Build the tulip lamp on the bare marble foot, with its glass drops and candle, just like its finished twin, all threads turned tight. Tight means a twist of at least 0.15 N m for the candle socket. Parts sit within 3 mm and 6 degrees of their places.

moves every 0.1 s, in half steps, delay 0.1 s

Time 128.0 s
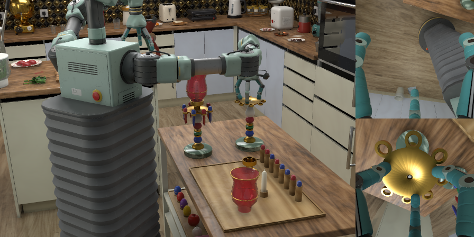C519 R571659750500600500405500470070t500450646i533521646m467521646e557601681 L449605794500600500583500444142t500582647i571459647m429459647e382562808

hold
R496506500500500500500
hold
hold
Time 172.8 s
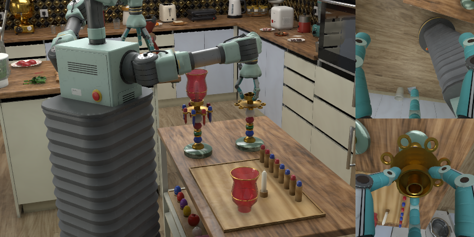C519 R573656751500600499597500477051t500467646i529517646m471516646e556589683 L449605794500600500583500444142t500582647i571459647m429459647e382562808

R501496498500638500500
R501496498500638500500e501522512
R501496498498636499500
R499496497498636499500
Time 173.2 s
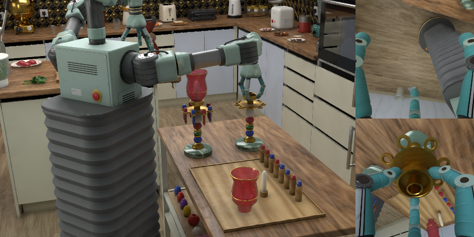C519 R573656751499600499551500414051t500467646i529517646m471516646e556591683 L449605794500600500583500444142t500582647i571459647m429459647e382562808

R499496497498636499500
R499496497500638500500
R499496497500638500500
R500496496500638500500
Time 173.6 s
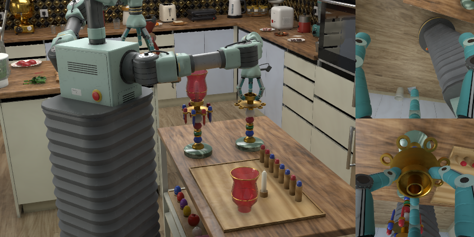C519 R573656751498600500475499403051t500467646i529517646m471517646e556594682 L449605794500600500583500444142t500582647i571459647m429459647e382562808

R500496496498636499500
R500496496498636499500
R497496496500636500500
R497496496500630500500
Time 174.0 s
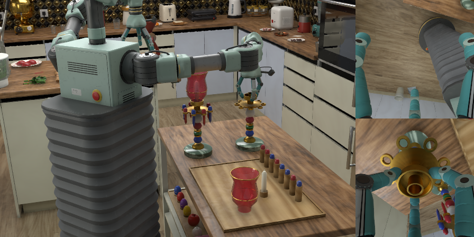C519 R574656751499600501409499460050t500468646i529517646m471517646e557598681 L449605794500600500583500444142t500582647i571459647m429459647e382562808

R497496496500594500500
hold
hold
hold
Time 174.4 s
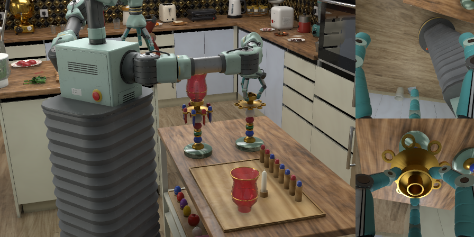C519 R574656751500600501400499509050t500468646i529517646m471517646e557599681 L449605794500600500583500444142t500582647i571459647m429459647e382562808

hold
R497496496500538500500
R497496496500576500500
R497496496500608500500
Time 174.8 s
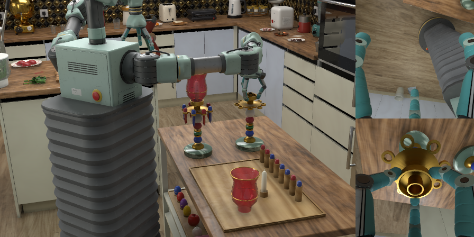C519 R574656751500600501401500513050t500468646i529517646m471517646e557600681 L449605794500600500583500444142t500582647i571459647m429459647e382562808

R497496496500616500500
R497496496502618501500
R497496496502612501500
R497496496500580500500
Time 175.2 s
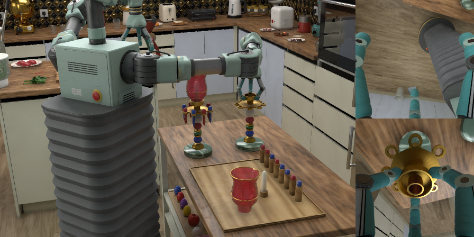C519 R574656751500600501435499576050t500468646i530517646m472518646e557603681 L449605794500600500583500444142t500582647i571459647m429459647e382562808

hold
R496496498500514500500
hold
hold
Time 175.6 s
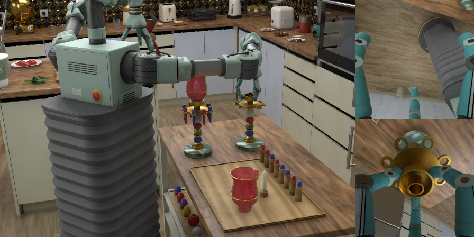C519 R574656751501600501457500590050t500468646i530517646m472518646e557604681 L449605794500600500583500444142t500582647i571459647m429459647e382562808

Rt500519493i473486488m524484488
R496494498t500507498i490495497m509494497
R496490498t500499500i501500500m499500500
R496484498t500498500i501501500m498501500
R496470498t500497500i502501500m498501500
R496456498t500496500i502502500m497502500
